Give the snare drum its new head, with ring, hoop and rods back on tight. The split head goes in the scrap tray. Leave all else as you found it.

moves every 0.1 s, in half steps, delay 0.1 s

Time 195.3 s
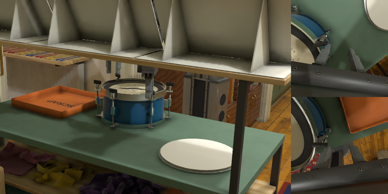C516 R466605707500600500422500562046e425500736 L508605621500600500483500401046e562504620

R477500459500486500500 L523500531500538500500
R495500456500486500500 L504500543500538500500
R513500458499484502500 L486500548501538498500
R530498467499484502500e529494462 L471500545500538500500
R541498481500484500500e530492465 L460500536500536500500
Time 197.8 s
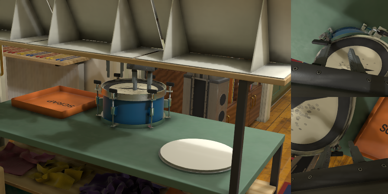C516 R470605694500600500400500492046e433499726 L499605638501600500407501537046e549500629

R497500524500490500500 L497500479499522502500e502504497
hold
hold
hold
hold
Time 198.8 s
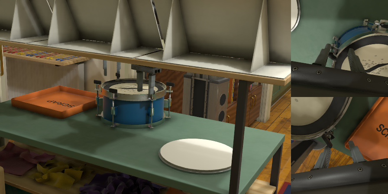C516 R465605701501600500403500475046e428498733 L504605632500600500428500569046e555502624

R477500462500484500500 L541500533501538498500
R498500456499484502500 L525500542501536498500
R512500455499484502500 L510500547500536500500
R524500459499484502500 L490500541500538500500
R535500468500486500500 L473500530501538498500
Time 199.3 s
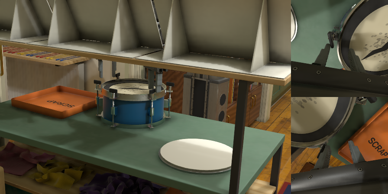C516 R462605691500600500408500461046e429499730 L512605642500600500456500590046e559499623

R541500488500484500500 L464500515500538500500
R543500506500484500500e520492480 L465500499500536500500
R534500524500484500500e510490492 L471498482502536501500
R522500536498484499500 L482498469502538501500e500510496
R506498539500484500500 L500498460499538502500e516510486
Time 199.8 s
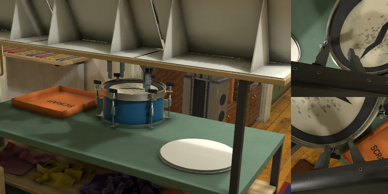C516 R472605691500600500415500447046e435498724 L504605642500600500491500600046e552498627

R486500536500486500500 L520500458499536502500e530510479
R473500530501486498500 L536500466500536500500e542510472
R464500522503484499500 L548500481500538500500
R461500501502484501500 L554500494500538500500
R464500482500484500500 L553500506500536500500
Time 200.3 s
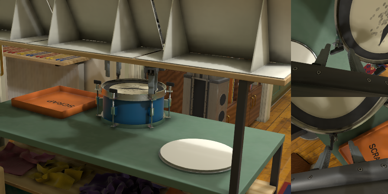C516 R466605699500600500424500436046e430497730 L512605634500600500526500597046e560500622

R474500467500484500500 L541500521500536500500
R488500456499484502500 L526500533498538499500
R508500455499484502500 L505500537499538497500
R525500464500486500500 L486500534501534498500
R534500472497492501500 L468500527503522499500
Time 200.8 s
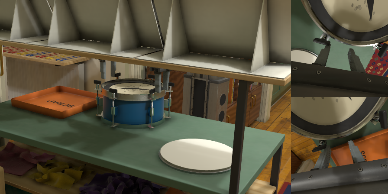C516 R464605689500600501434501425046e432498728 L518605640500600499558500582046e564498621

R541498481497496501500 L461500520502510501500
R541498503500498500500 L460500500
R536500521e511494490 L460500481
R523500534e501492503 L475500465500500500500
R510500540e490494512 L491500459
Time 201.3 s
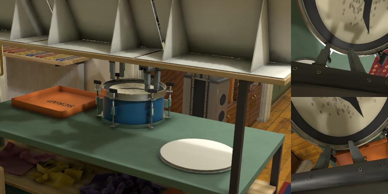C516 R473605689500600500437500422046e437498722 L509605641500600500563500577046e557499624

R506500532e491498511 L496498469e511512490
R506500520498500496500 L493500481502500504500e518520483
R503502509480500475500 L497504491520500525500
R500504507462500452500 L502504494539500546500
R496502507452500441500 L505502496549500557500
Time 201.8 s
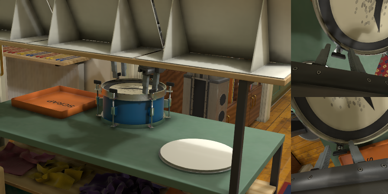C516 R475605695512599490437500422046e430499729 L507605634488599510564500577046e564503619

R494498506449500439500 L505496496551500561500
R493496507449500439500e437610688 L508492495550498563500
R490492508453502444500e468598658 L512492493546498558500
R491494503469502463500e489560595 L510494492530500538500
R493496500487500487500e498522537
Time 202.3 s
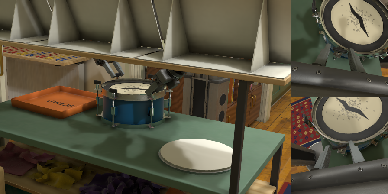C516 R473604697557567453436500423046e408525776 L509605633443567547563500577046e604526608

hold
hold
R500500500500500500460 L500498500500500500460
R502500501500500500460 L502498501500500500460
R502500501500500500460 L502500501500500500460
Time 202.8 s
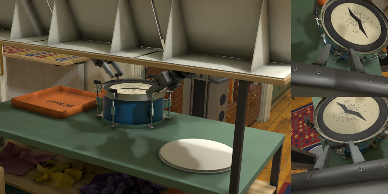C516 R473604697559564451437500423039e408528781 L509604633441564549564500577042e607528608

R500500500500500500490 L498500499500498500464
R500500500500500500490 L498500499
R500496500500500500490 L500498500
R500494500 L500496500
L500494500
R500494500 L500494500
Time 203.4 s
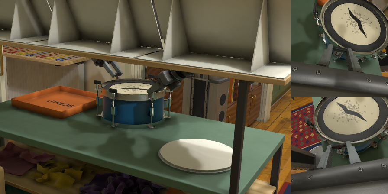C516 R473603697559564451437500423035e408528781 L509604633441564549563500577035e607528608

R500486500 L500486500
R500480500 L500480500
R502484501 L500484500
hold
hold
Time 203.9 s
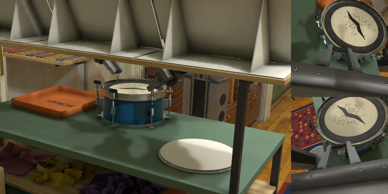C516 R473600697559564451437500423035e408526782 L509600633441564548563500578035e608526608

hold
hold
R500468500 L502470501
R497438498504504498500 L507442500504496498500
R484426480519524489500 L536444492518476483500
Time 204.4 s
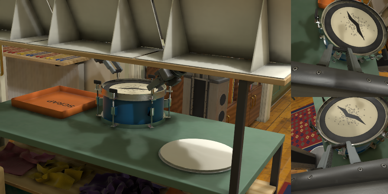C516 R473598697559564451437500423035e408525782 L509598632441564549563500577035e609525608

R470434462534546477500e503450488 L563466483532454468500e570478509
R461456449544558469500 L567486477541442462500e569486511
R459482445547564468500 L549504475544440462500
R456496443546568465500 L526522471543440463500
R452502445542568465500 L506536473542440465500
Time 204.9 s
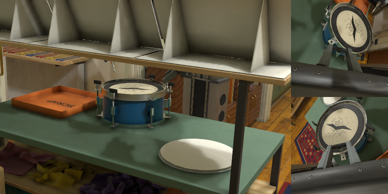C516 R465584687552568449415535460035e408514779 L522590628439567543522463590035e624521610

R452504445540570464500 L497540472542436465500
R456502446539570465500 L495540471540436467500
R456500446537572464500 L492542471544436469500
R456500446535572463500e507496464 L487544472543436470500
R456502446532572461500 L478544474542436472500e473526494
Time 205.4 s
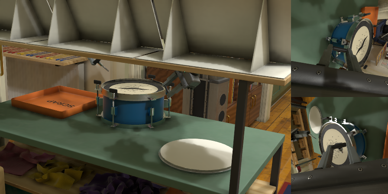C516 R452584672541573445431564534035e409515769 L522601620439571535458433561035e623527610

R454508446529572462500 L476544475543434473500e472524496
R454526446528574461500 L473542476542434475500
R456548446526574460500 L473542476543434478500
R457568444524576459500 L473544476545432479500
R455582445521574459500 L476544475545432479500
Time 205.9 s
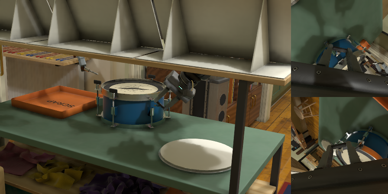C516 R440590657530575442497562578035e412520758 L515612613438574526423437495035e615535609

R454590446519574460500 L475542477543432480500
R455590448517576459500 L473542476542432482500
R455588448513576458500 L473542476543432485500
R455590448511576457500 L475544477545432486500e470536507
R455590448510574459500 L476544478544434488500
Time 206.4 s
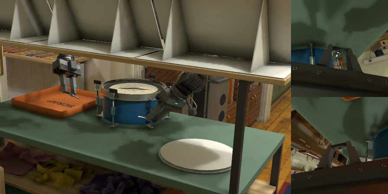C516 R428613642518577438570534562035e418540744 L508624606437576517441467427035e608547611

R457586449507570459500 L476542478540438490500
R467580460504558467500 L482542484530452493500
R477568473502540478500 L490540489519468496500
R490548486501522491500 L496532495508484498500
R498530496 L498524499
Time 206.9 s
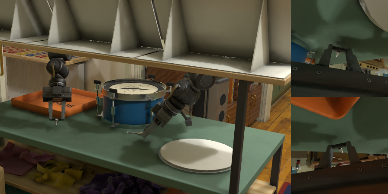C516 R418635630509576436599501514035e434558729 L503636601436576511482499402035e601556613

R499516502500500500500 L499514502
hold
hold
hold
R500498500500500500513 L502500501500500500513
hold
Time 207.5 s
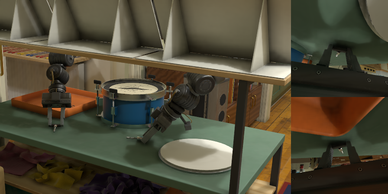C516 R418640629507577436599500511035e438560726 L503640601436576510485500401035e600559614

hold
R500500500
hold
hold
hold
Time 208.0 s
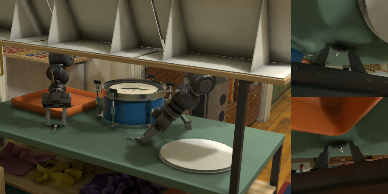C516 R418640629507577436599500511048e438560726 L503640601436576510485500401048e600559614

hold
R500476500 L500476500
R502454501 L500452504497504498500
R510444514502496504500e455460533 L508434522477528495497
R523446527507492507500 L517428544457554494500
R527444532509490508500 L520424553450566492500
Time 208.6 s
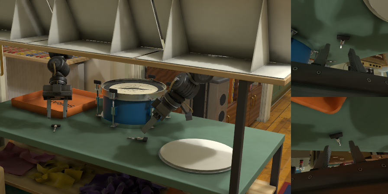C516 R419630631507578437599502513048e432555730 L504629604439579509471489405045e602553612

R529446528509490508500 L522424555449570491500e504422483
R528446527509490508500 L521426552452572490500e490420486
R528446530509488508500 L521426552454574490500e485420490
R527446529509488508500 L520424553457574489500
R528446530510488506500 L521426556460576488500
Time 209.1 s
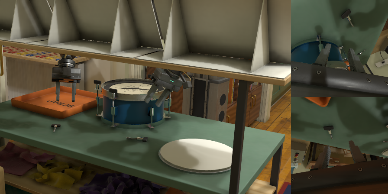C516 R427616639506583444597509523048e423544738 L510609619452587507420459456045e602532608

R528444530510490506500 L521434556461578487500
R528446527509490508500 L522446555463578488500
R528448527510488506500 L521462552467578488500
R528448530510488506500 L521476552470580488500
R530454531512486508500e499452497 L520490553471580486500e453456510
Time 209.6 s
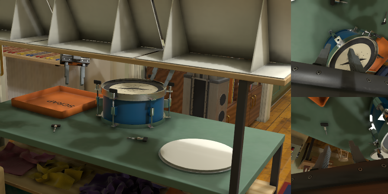C516 R434601647505588452593513533048e419533740 L515594633466594505412466534045e596515609

R535462534515482510500e502448489 L521498556474582485500
R542474539519476512500 L522500555476582485500
R542486541522472514500 L521500552480580487500
R543496540525466513500 L521502552483582486500
R544506535527462513500e530462457 L521502552484582485500
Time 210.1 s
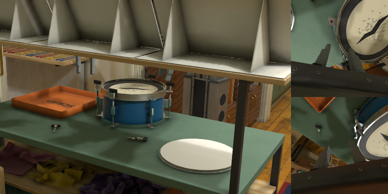C516 R444593658503594467582516554048e421521737 L521594648481598503461490592045e583507612

R537512528530462512500e541450448 L520504553486582484500
R530516524531462511500e547448445 L522508555488582485500
R525518516531460508500e557450441 L523518553493584486500
R521516511527462506500e557462444 L521524549495578485500
R513508506517476504500e536482466 L514518530498548489500
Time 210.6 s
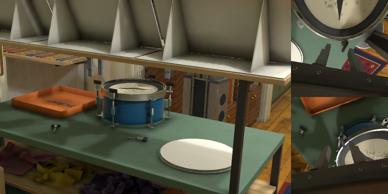C516 R453597664501600495555504583048e432509724 L527597662497600500537501593045e566503618

Re512496489
R499500502 L499500502500502500500
L499500502
hold
R501504498500500500474 L500504500500500500477
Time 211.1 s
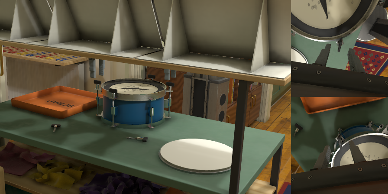C516 R454598665500600499550501587048e436507720 L528598665500600500550500587045e561504620

R500526500 L500526500
R502546501500502500500 L500544500
R500536500 L500534500
L500512500500498500500
R500498500500500500500
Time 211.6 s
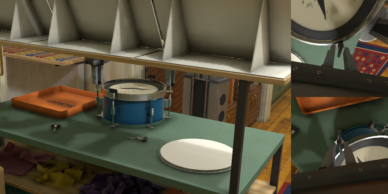C516 R454605665500600500550500586022e436512719 L528605665500600500550500587022e559510620

hold
hold
hold
hold
hold
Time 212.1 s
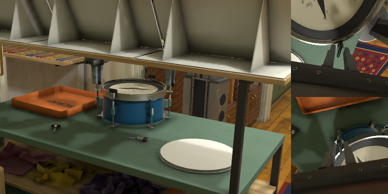C516 R454605665500600500550500586022e436512719 L528605665500600500549500587022e559510620

R502500501500500500478 L500500500500500500478
hold
hold
hold
hold
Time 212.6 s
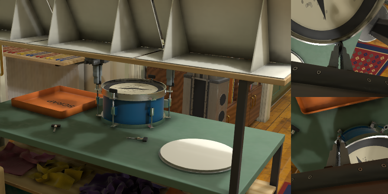C516 R454605665500600500550500586006e436512719 L528605665500600500550500587006e559510620

hold
R500500500500492500500 L500500500500492500500
R500500500500454500500 L500500500500454500500
R500500500500412500500 L500500500500412500500e500496500
R500500500500392500500 L500500500500394500500
R500500500500396500500 L500500500500396500500
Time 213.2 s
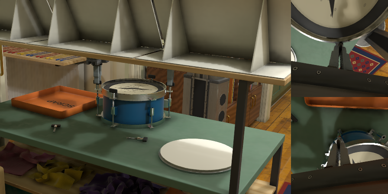C516 R454605665500600500520500598006e437510718 L528605665500600500520500598006e559510620

R500500500500438500500 L500500500500436500500
R500500500500478500500
L500500500500496500500
hold
hold
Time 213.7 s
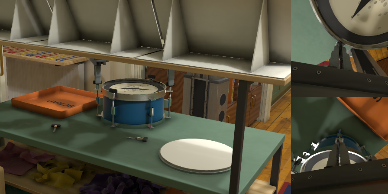C516 R454605665500600500471500596006e438507718 L528605665500600500470500595006e559510620

R500500500500500500540 L500500500500500500540
hold
hold
hold
hold
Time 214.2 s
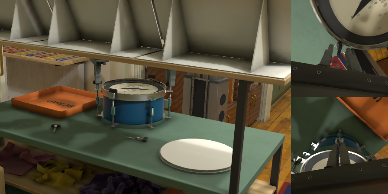C516 R454605665500600500471500596006e438507718 L528605665500600500470500595039e559511620

hold
hold
hold
R500500500
hold
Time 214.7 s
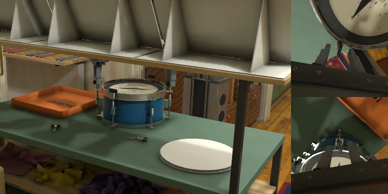C516 R454605665500600500471500596046e438507718 L528605665500600500470500595046e559511620

R498500499 L497498498500502500500
R490500486500492500500 L484498485500506500500
R481500474500486500500 L474500469500510500500
R482500465500484500500e525494480 L479502458500512500500
R492500461500482500500e530498476 L491502454500512500500
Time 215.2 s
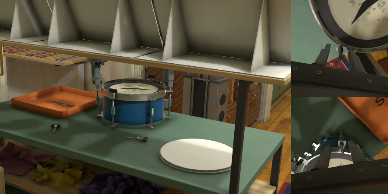C516 R452605662500600500466500594046e440508716 L525605662500600500474500597046e560511619

R509498463499482502500 L509500460499512502500
R524498466499482502500 L525498468499512502500
R537498476498482499500 L535498482500512500500e535492487
R544500490498482499500 L540500497500512500500e528492490
R542500508500484500500 L540500512500512500500e518496495
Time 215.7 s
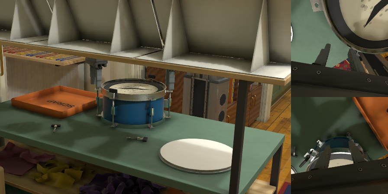C516 R455605653500600500451500587046e448508710 L528605653500600500485500599046e569510616

R539498520500484500500 L534500524500512500500
R534498529498484499500 L517500537500512500500
R524498537500484500500 L500500545500512500500
R506500542500482500500 L480500539501514498500
R491500544500482500500 L463498528501514498500
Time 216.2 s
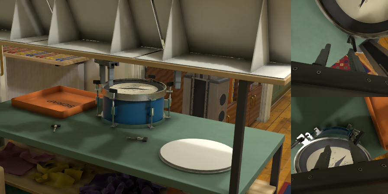C516 R465605658500600500437500578046e447505711 L534605659499600500496500600045e568510616

R476500537500484500500 L454498516500512500500
R466500523501484498500 L452500505500512500500
R462500507501484498500 L456500486500512500500
R463500491502482501500 L466500471500512500500
R472500477501482503500 L485500460499510502500
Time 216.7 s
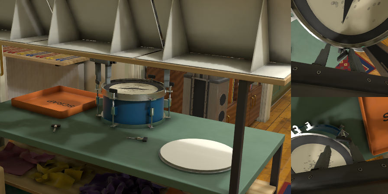C516 R459605666501600500425501567046e441503717 L524605662501600500509500600046e559510620

R481500471500484500500 L502500456499510502500
R491500466500484500500e512516484 L520500465500512500500
R504500464500482500500 L533500478500512500500
R522500469499482502500 L540500490500512500500
R536500478499482502500 L543500499500512500500
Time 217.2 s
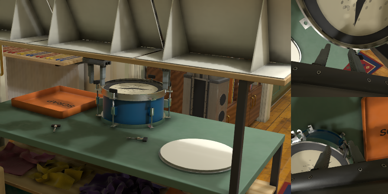C516 R454605659501600500416500554046e445505713 L525605653500600500519500598046e566510617

R543500492500482500500 L537500517500512500500
R543500506498484499500 L526500533500514500500e488494507
R534500524498484499500 L505500544500514500500
R523498538500482500500 L485500545500512500500
R515498543501482498500 L469498537501512498500
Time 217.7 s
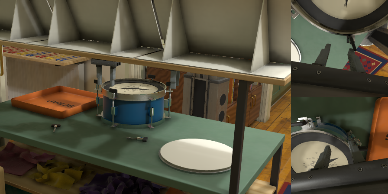C516 R464605657500600499408500539046e448504710 L532605658499600500531500595045e567509616

R508498543501484498500 L460498525500512500500
R493500541500484500500 L455500511500512500500
R477500535500484500500 L454500497500512500500
R463500524500484500500 L462500478500512500500
R457500511500484500500 L473500464500512500500
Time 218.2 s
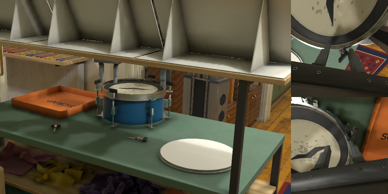C516 R464605668500600499403500523046e442501716 L522605663500600500542500591046e557509621

R462500492502484501500 L497500460499510502500
R472500477502482501500e502514494 L515500462499512502500
R486500467500482500500 L530500467500512500500
R494500465500484500500 L537500476500512500500
R505500466500484500500 L541500495500512500500e529490488
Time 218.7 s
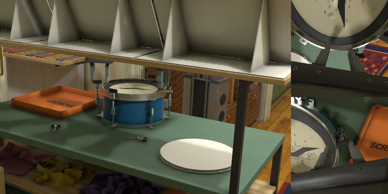C516 R456605666500600500400500507046e440503717 L522605655500600500552500586046e563509618

R513500468499484502500 L538500510500512500500
R512500481499488502500 L525500513
hold
L503500502
hold
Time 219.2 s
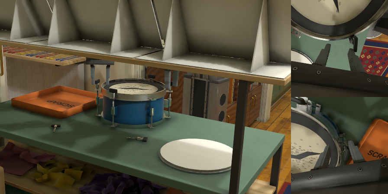C516 R458605660500600500400500495046e446503713 L529605655500600500558500581045e567508616

R503500499 L502500504500502500500
R518498497500494500500 L506500520500506500500
R534498498500486500500 L506500539500510500500
R541498510500482500500 L494500543500512500500
R540498523498482499500 L477498540500512500500
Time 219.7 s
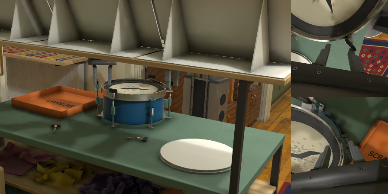C516 R461605659500600500400500491046e447503712 L530605659500600500561500579046e565508618

R524500537499482497500 L464498534500512500500
R505500544501484498500 L456498524500512500500
R494500543500484500500 L456500502500512500500
R486502541500482500500 L460500484500512500500
R477502535502484501500 L474500469502512501500
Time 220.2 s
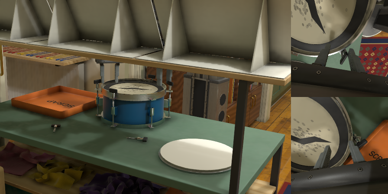C516 R466604668500600499403500474046e444500715 L521605665500600500570500571046e555509623

R468500524502484501500 L490500460502512501500
R460500507501484498500e472512522 L507500459499512502500
R457500494501482498500 L520500465499512502500
R465500480500482500500 L531500477500512500500
R480500468499484502500e508512488 L538500489500512500500
